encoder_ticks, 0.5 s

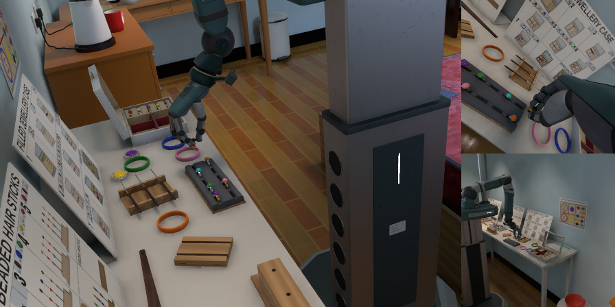R joints -90 68 118 -39 0, 45 429 87, 0 -7 -100, 0 100 -7, 7, tips 15 36 124, 24 58 125, 6 59 125. Torso joints 881. Base. Camera -1035 607 615, 86 -21 -47, -30 -94 -14
1026,2818,3392,1606,2049,7,15,36,124,24,58,125,6,59,125,881,0,0,2048

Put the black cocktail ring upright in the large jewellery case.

1025,2818,3392,1606,2050,4,15,39,124,23,57,125,6,58,125,881,110,0,2049
